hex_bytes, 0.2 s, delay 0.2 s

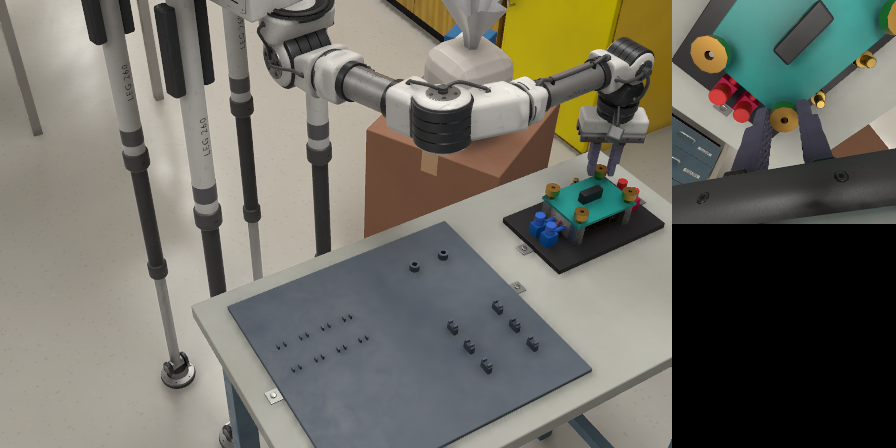R 483 958 1234, 0 100 0, -100 0 5, 25. Base. Camera 1038, 0 66 75, 100 0 0

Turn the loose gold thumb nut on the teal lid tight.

7FF8018017F37EAABBA3E800800800
